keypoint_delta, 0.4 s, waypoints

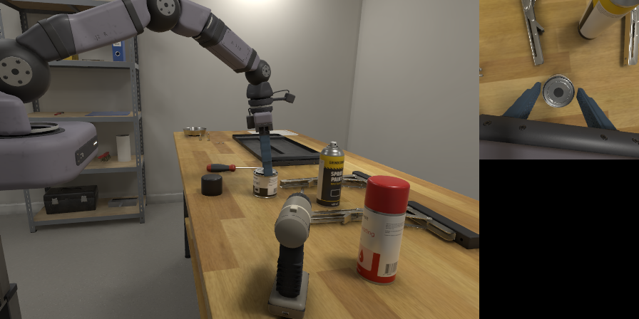R 86 241 872, 13 99 0, -3 0 -100, 80. Camera 327, 0 24 97, 100 -2 0

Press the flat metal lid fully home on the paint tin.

R505492500500500501500500501
